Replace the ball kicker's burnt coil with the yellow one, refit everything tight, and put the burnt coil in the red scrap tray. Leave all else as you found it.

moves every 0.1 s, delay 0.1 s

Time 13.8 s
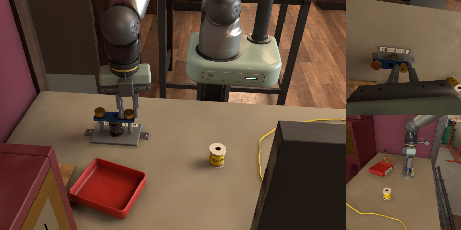C539 R470631414500600500598500521023e503527485

R500500498500446500500
R500500499500446500500
R500500499500446500500
R501500499500446500500
R501500499500446500500
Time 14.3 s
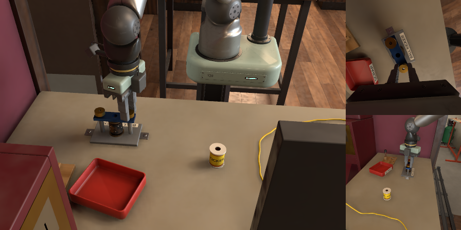C539 R470631414500600500522500598023e495529490

R501500500500445500500e483506508
R501500500500448500500
R501500500500463500500
R500500500500480500510
R500500500500491500509
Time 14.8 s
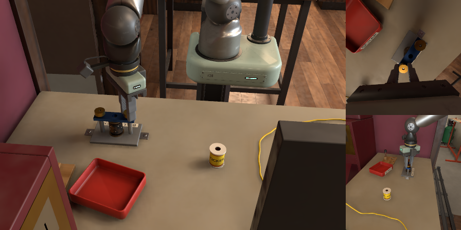C539 R470631414500600500442500582023e489531493

hold
hold
hold
hold
R500500500500525500500
R500500500500550500500
